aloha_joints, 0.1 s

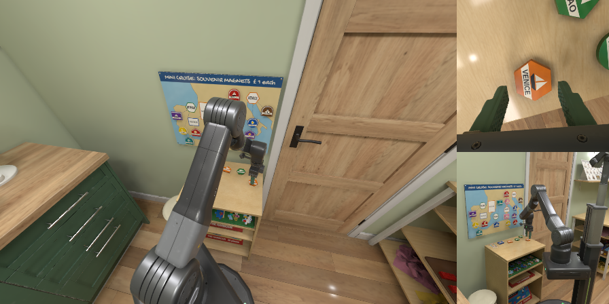R joints 64 58 72 0 49 -90, 251 -554 43, 0 0 -100, 43 -90 0, 57. Torso joints 451. Base. Head -40 40. Camera -104 -58 742, 59 -49 -64, -64 -77 0
[1.125, 1.016, 1.265, -0.001, 0.856, -1.570, 0.51, 0.451, 0.000, 0.000, 0.000, -0.699, 0.694]

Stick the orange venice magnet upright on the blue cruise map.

[1.124, 1.021, 1.266, -0.001, 0.850, -1.569, 0.51, 0.451, 0.000, 0.000, 0.000, -0.698, 0.694]
